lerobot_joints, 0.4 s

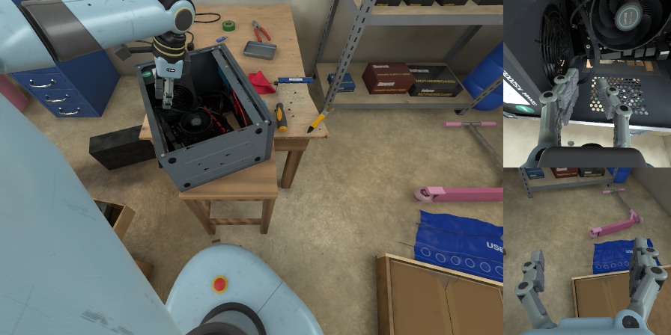R joints -3 13 95 36 -29 138, 526 -268 615, 83 21 -52, 36 -91 21, 104. L joints -2 39 90 26 -99 -26, 283 532 576, -30 23 -93, -44 -90 -8, 25. Torso joints 323. Camera 127 47 979, 36 36 -86, 70 -71 0
{"right_j1.pos": -3.4, "right_j2.pos": 12.6, "right_j3.pos": 94.9, "right_j4.pos": 36.3, "right_j5.pos": -29.3, "right_j6.pos": 138.1, "right_grip.pos": 100, "left_j1.pos": -1.9, "left_j2.pos": 39.5, "left_j3.pos": 89.6, "left_j4.pos": 26.1, "left_j5.pos": -99.2, "left_j6.pos": -25.6, "left_grip.pos": 24, "t1.pos": 322.7}

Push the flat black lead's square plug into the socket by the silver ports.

{"right_j1.pos": -3.4, "right_j2.pos": 12.6, "right_j3.pos": 94.9, "right_j4.pos": 36.3, "right_j5.pos": -29.3, "right_j6.pos": 138.1, "right_grip.pos": 100, "left_j1.pos": -7.1, "left_j2.pos": 41.4, "left_j3.pos": 93.6, "left_j4.pos": 26.8, "left_j5.pos": -92.3, "left_j6.pos": -42.0, "left_grip.pos": 21, "t1.pos": 322.8}
